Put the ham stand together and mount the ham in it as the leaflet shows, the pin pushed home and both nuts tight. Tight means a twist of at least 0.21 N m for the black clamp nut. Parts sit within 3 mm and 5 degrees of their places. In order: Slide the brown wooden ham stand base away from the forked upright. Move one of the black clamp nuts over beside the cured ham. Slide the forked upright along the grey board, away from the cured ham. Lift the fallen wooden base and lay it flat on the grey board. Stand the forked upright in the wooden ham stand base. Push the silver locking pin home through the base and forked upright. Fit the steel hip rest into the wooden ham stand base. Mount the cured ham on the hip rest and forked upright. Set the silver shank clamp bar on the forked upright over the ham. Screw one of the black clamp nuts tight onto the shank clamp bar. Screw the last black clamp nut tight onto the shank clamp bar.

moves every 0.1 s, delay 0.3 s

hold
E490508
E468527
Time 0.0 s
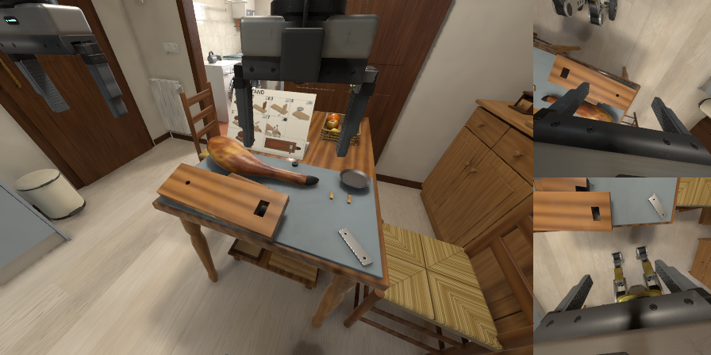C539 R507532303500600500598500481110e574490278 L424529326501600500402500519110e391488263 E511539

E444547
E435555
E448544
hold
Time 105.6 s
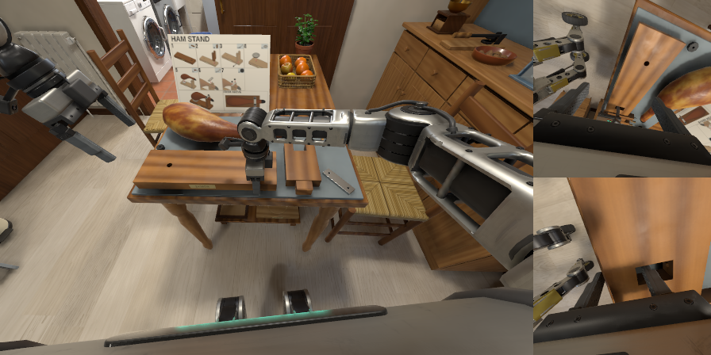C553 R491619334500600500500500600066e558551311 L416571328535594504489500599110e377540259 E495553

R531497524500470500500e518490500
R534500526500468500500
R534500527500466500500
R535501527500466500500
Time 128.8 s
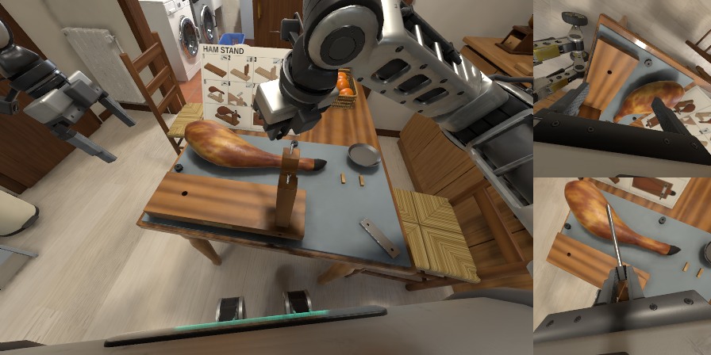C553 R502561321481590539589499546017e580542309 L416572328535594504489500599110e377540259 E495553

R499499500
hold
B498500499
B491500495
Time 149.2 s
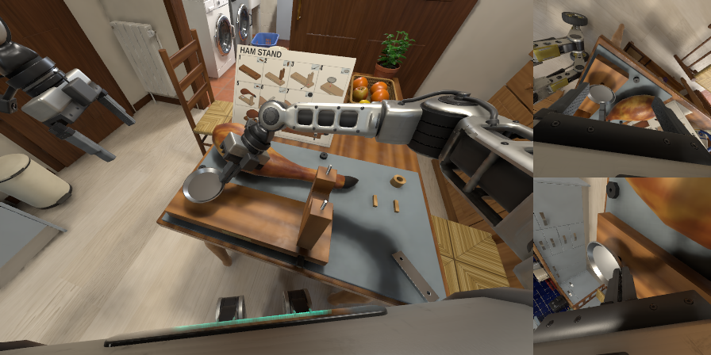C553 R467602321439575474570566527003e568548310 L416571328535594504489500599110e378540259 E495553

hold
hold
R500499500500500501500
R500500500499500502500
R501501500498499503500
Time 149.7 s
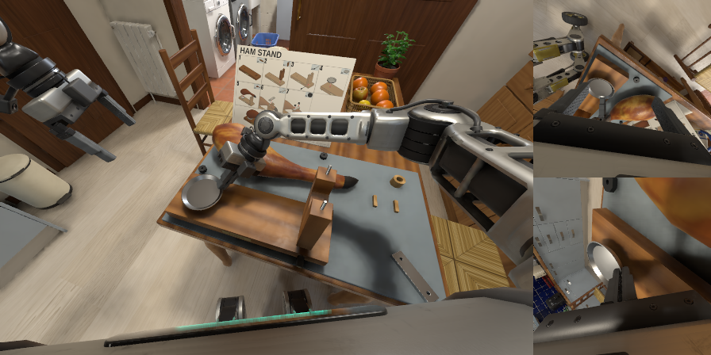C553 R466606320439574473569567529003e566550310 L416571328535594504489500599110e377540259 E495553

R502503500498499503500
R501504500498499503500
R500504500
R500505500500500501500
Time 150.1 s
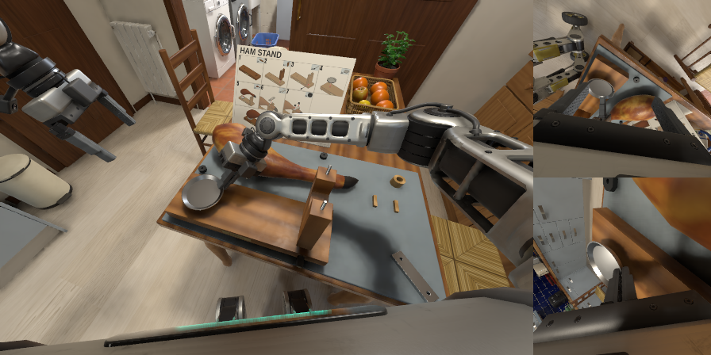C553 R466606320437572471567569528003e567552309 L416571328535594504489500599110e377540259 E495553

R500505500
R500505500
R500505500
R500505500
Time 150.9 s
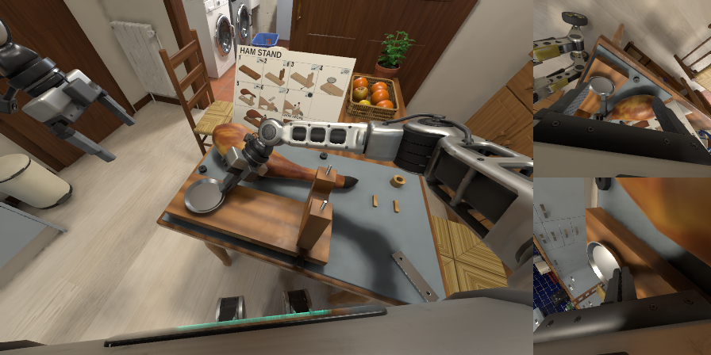C553 R467611320436571471565571528003e567555308 L416571328535594504489500599110e377540259 E495553

R500500500500500500510
hold
hold
hold
hold
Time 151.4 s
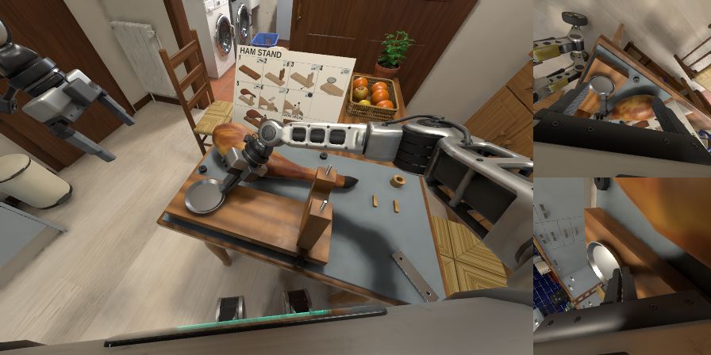C553 R466611320435570471565571528013e566556308 L416571328535594504489500599110e377540259 E495553

hold
R509493503 L504504500497496499500
R515483506501499498540 L510508499493491498500
R515466506507493494540 L518514498488484496500
R516455506513487489540e501455512 L524520497484478494500
R529464509519483486525 L527524498481474492500
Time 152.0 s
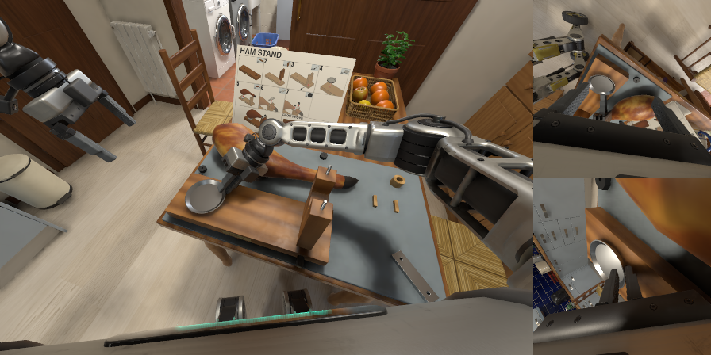C553 R468610320436571471565571528013e568555308 L417572328535594503487502599110e378540260 E495553

R545480514522482486500 L528524501480473491500
R558493519523481487500 L527523507481473489500
R565499521524481488500e535479489 L524521514482473487500
R567501521524481488500e538481485 L521519521484473485500
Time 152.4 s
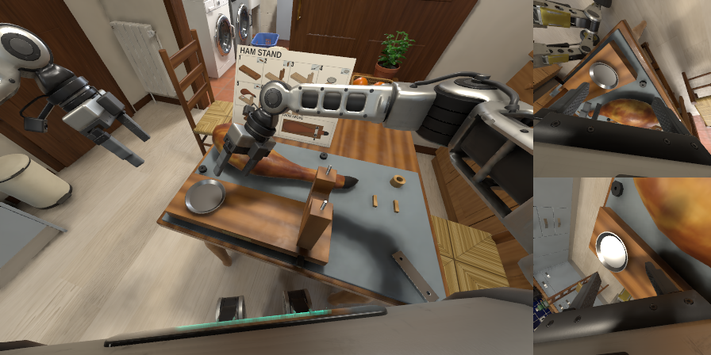C553 R477594324451584476567554551079e571539312 L427580327544590494459526588110e380544263 E495553

R564504521524481488500e540487481 L518518526486472483500
R551517519525481490500e531497483 L516518531487472482500
R535529515525482492500 L514517534489473481500
R517533509520486495500 L513516535492473480500
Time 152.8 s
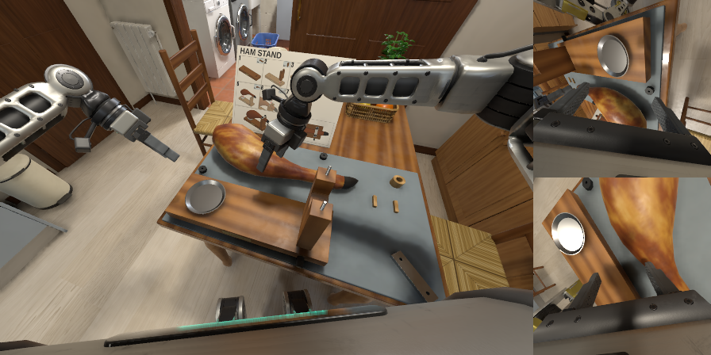C553 R504593333471596498555518582079e586530307 L437589333564577493438557554110e385552267 E495553

R504529504514490498500 L512516536494472479500
R499518501508494499500 L512516537496472479500
L511515537498473478500
R500500500 L510514536500474479500e520527496
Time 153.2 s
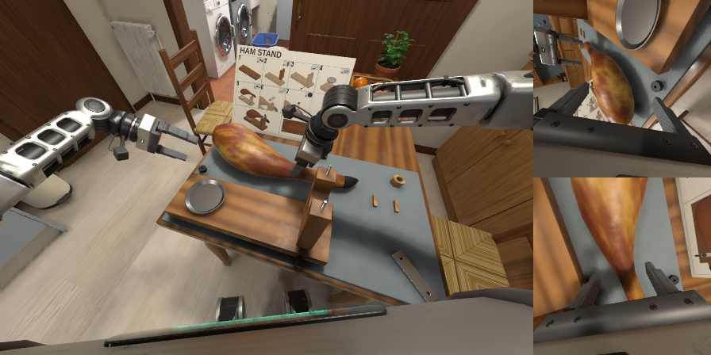C553 R520603340479594526532482593079e596531301 L443597347583555512444581517110e391561269 E495553

L508513534501475481500e522525496
L505509525501481486500
L503506515501488491500
L501503508501494496500
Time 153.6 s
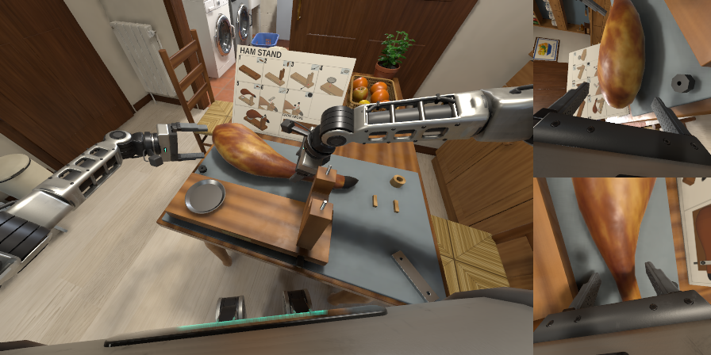C553 R520607340478592531527475593079e597534301 L448604363585528544471596495110e399573268 E495553

hold
L499499500500499500500
hold
L500500500
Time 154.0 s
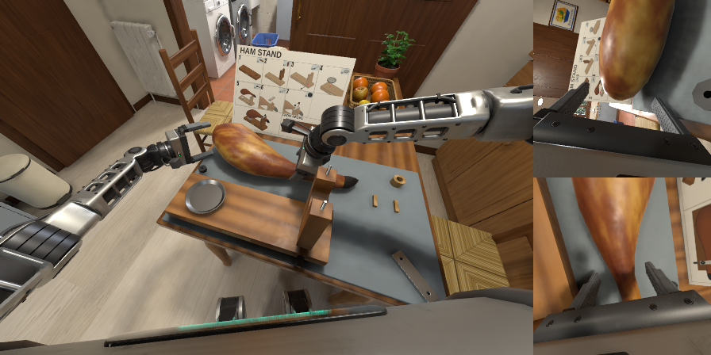C553 R520607340478592531527475593079e597534301 L449607371578515561488599491110e406579268 E495553

R500501500 L502500501500500500495
R499508503498500501500 L508499505500500501500
R497516505497500502500 L515499509499500502500
R496519506 L518501512
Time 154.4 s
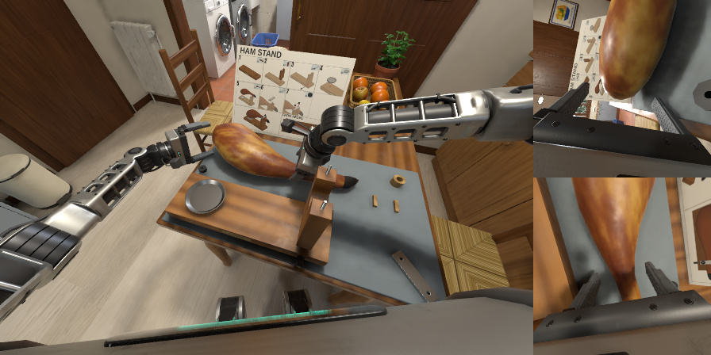C553 R520607340478592531527475593079e597534301 L449607371577515562488599491110e406579267 E495553

R496518506 L517503512
R496516505 L516504512
R496515504 L514503511
R497511503 L510502508
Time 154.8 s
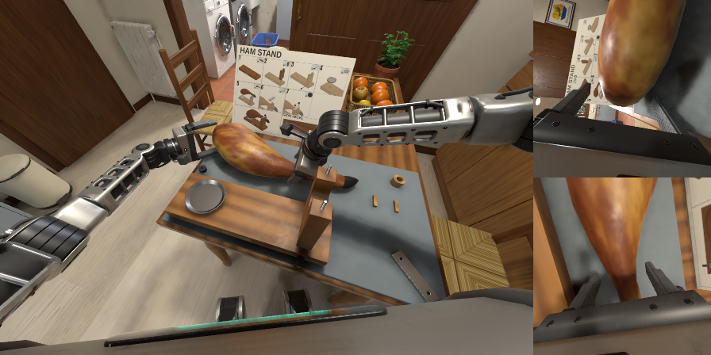C553 R519613342476593528527478594079e595537302 L454607374577517562486599490105e409579271 E495553

R499506502 L506501505
R499502501
hold
hold
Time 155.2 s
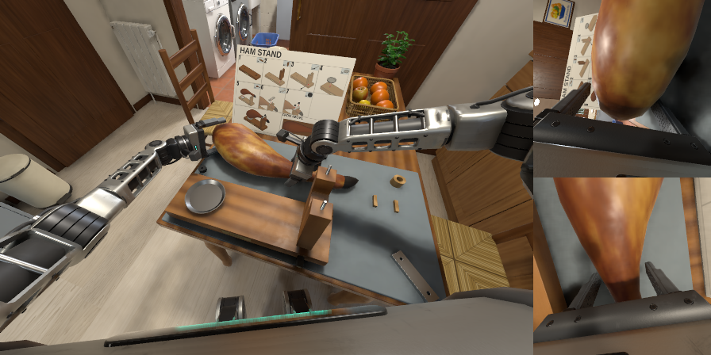C553 R517619343477593529527478594079e592540303 L460608379577517562486599490105e415578276 E495553

R500500500500500500460 L500500500500500500460
R500500500500500500460 L500500500500500500460
R500500500500500500460 L500499500500500500460
R500500501500500500490 L500499500500500500490
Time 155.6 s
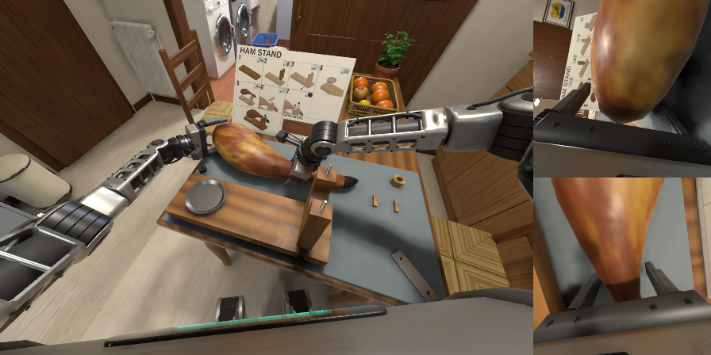C553 R517620344477593529527478594079e591541303 L461608380577517562486599490105e416578277 E495553

R500500500500500500490 L500499500500500500490
R500500500500500500490 L500499500500500500490
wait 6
L500498499
hold
hold
R498496500499500499500 L502496497500500499500
R496491499 L504494495499500498500
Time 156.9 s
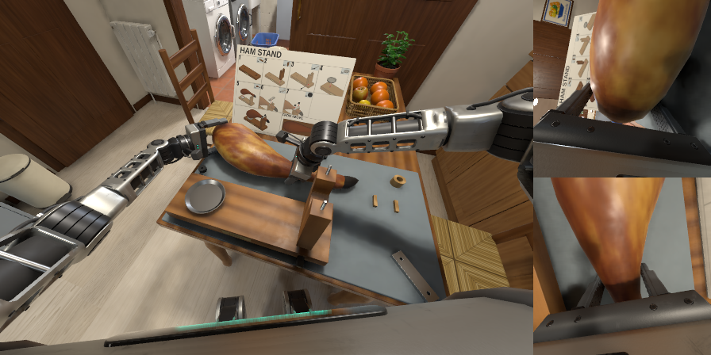C553 R517620343477593529527478594060e592541303 L461609380577518562486598489097e416578276 E495553

R495480496497500498500e495486505 L503489491498501497500
R494469493496500498500 L502483488496502495500
R492460493497500498500 L502475489496502494500
R492457492496501499500 L503472489496502494500
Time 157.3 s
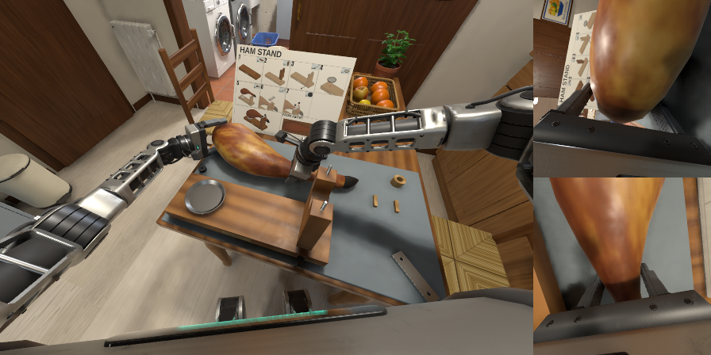C553 R517620343479594528527478594060e591540303 L461608379576518563486598489097e415578275 E495553

R492458490494501499500 L503474487494502495500e480490494
R491458488493501500500 L503475486492502495500e478486495
R490457486491502500500 L503475484490503496500
R490456484489503501500 L503476482488504496500
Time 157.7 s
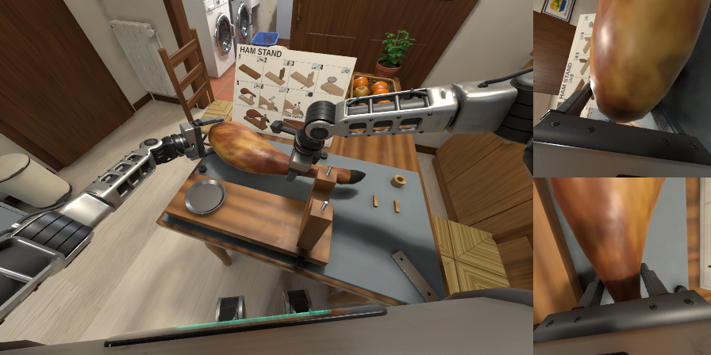C553 R516609338485597519525485596060e589533305 L459604375577519561492598480097e408578271 E495553

R489456484487503501500 L504476481487504497500
R489457483486503502500 L504477480486505497500
R489458484486504502500e493483502 L503477478486505497500
R489460484486504502500 L503478477486504497500
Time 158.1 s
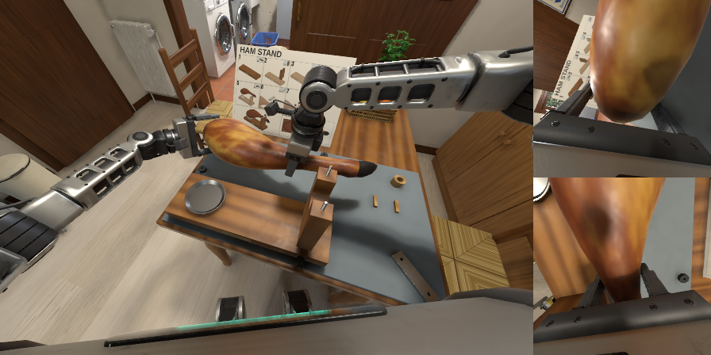C553 R515595331489599503527500596060e587527306 L458599369578526557495593464097e399571268 E495553

R489462483486504502500 L503479476486505498500
R489465483487505503500 L503480476486505498500
R490469484487504503500 L502482474486505499500
R490472484486504504500 L501483473486504500500
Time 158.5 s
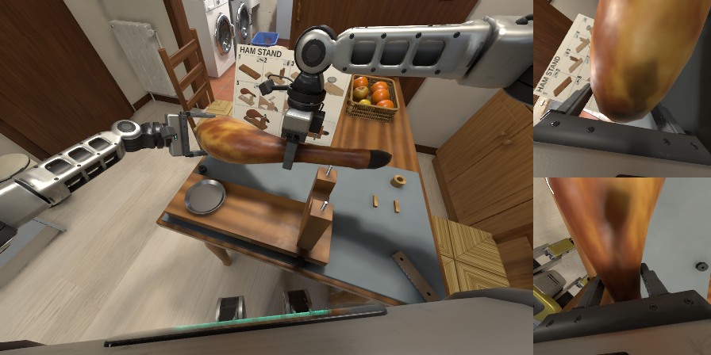C553 R512581324490598480530522593060e584521307 L457595361581537547495582444097e391563267 E495553

R490475483486504504500 L501484473486505501500
R490478483486505505500 L501486473486505501500
R490482483486505505500 L500487472486505501500
R490485483486505506500 L500488472486505501500e493485498
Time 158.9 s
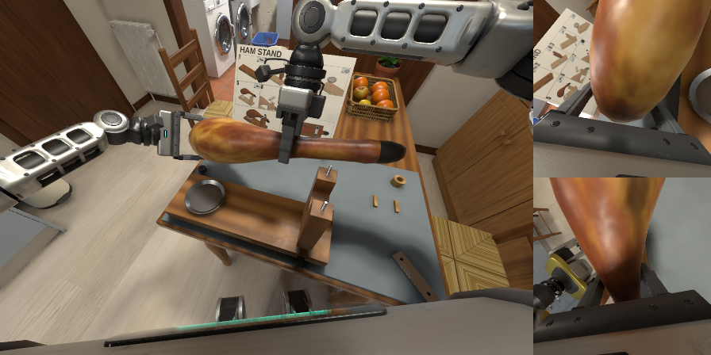C553 R509571316487590459534542584060e582521308 L455592351581547534492567427097e386556265 E495553

R490486483486505506500 L499488472487506501500
R491486483486505506500e503506499 L500488472486506501500
R491487483486505506500 L499488472486505501500
R491488484486505506500 L499488472486505501500
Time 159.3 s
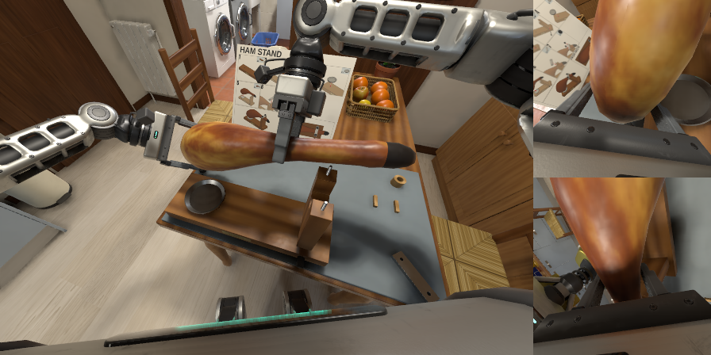C553 R506565308480578441535562571060e582524308 L453592340580558519485549414097e382550263 E495553

R491489485486505506500 L499489472486505501500
R492491486485505506500 L499489473486505502500
R494496490486504507500 L499492477486504502500
R496501495486504508500 L500494482486503503500
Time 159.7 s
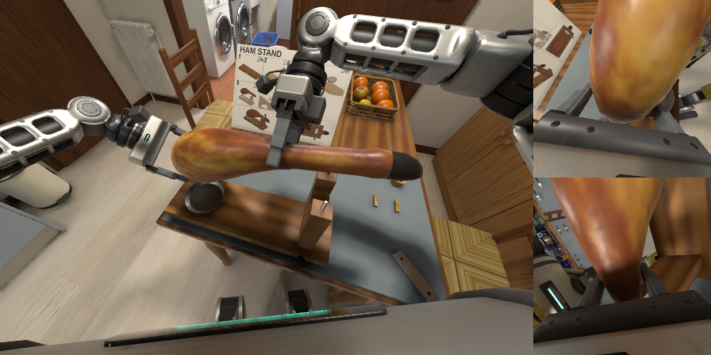C553 R503562300472562427534577553060e583528308 L450592329576565501478528406097e381546262 E495553

R498505499486503508500 L501497486486503503500
R498507501488503508500e499527496 L502498490488503503500
R498505501491502506500 L503496493491502501500
R498502501495502504500 L504493495495501499500
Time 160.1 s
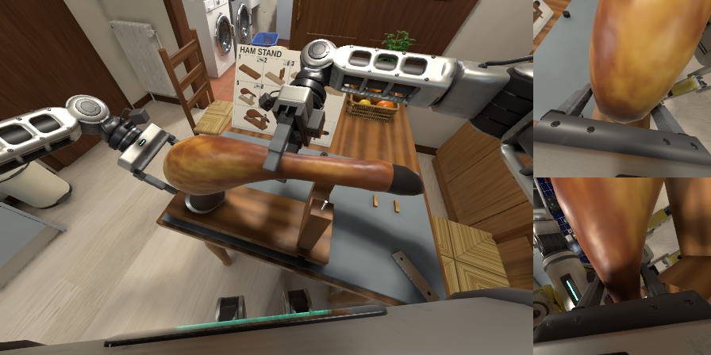C553 R502562295464543417529590533060e585536307 L447594320570569483473504404097e381545263 E495553

L505490497498501498500
R497496500499502502500
hold
R497495501500501501500
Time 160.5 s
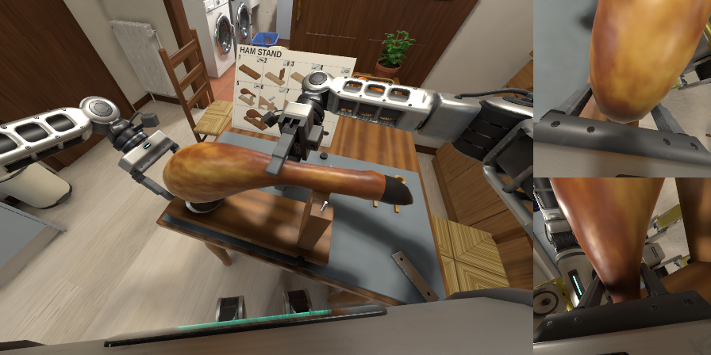C553 R502567296460528413523595520060e585545305 L446598317565571472471489405097e383545266 E495553

L506488500
R496494500
R497495500
R498498499499503504500 L505486501499502499500
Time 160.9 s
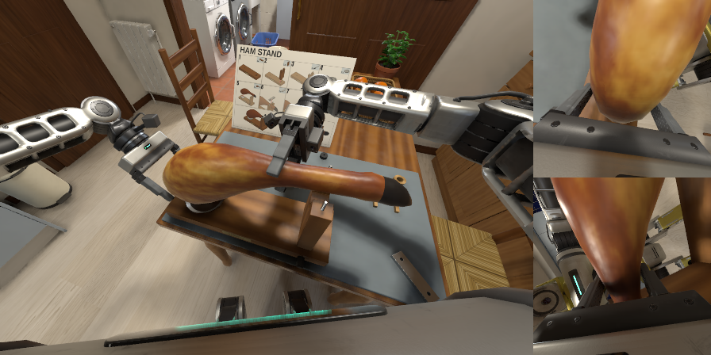C553 R502567296460527413522596519060e585546305 L446598316564571472471488405097e383545266 E495553

R499502499498504507500e506514493 L504485502498503502500
R500507500499503507500 L505489502499503502500
R499511500500501506500e499516495 L505494501500501501500
R498510499501501504500 L505497500501501500500
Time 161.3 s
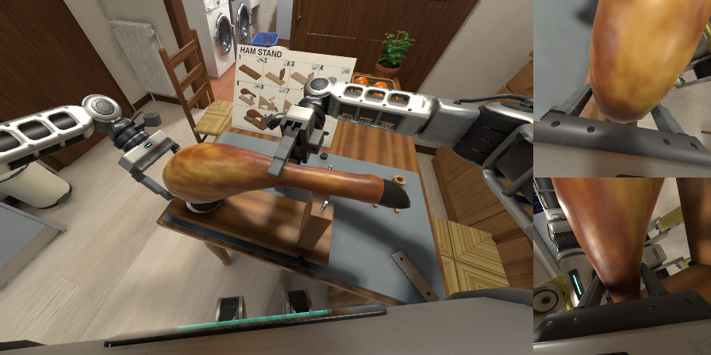C553 R503568296457525413520596518060e586546304 L446597317562573470470486406097e383545267 E495553

R497508499501501503500 L505497499
R497504500 L506496499
R497502500 L506495499
R497499500 L507492500
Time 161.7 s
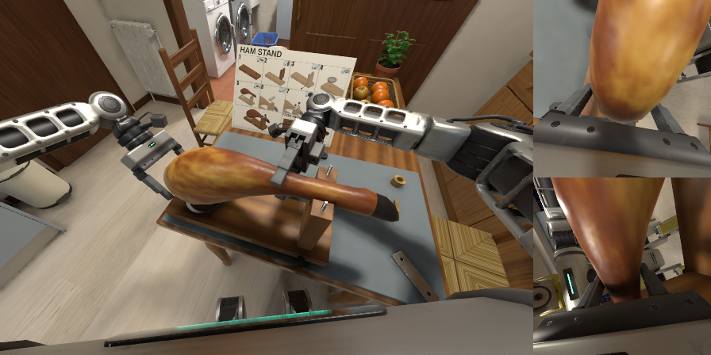C553 R504574295455522414514597518060e587553302 L445600318556577469470484406097e385545269 E495553

R497498500 L507491499
hold
hold
R498498501 L504494500500500498500
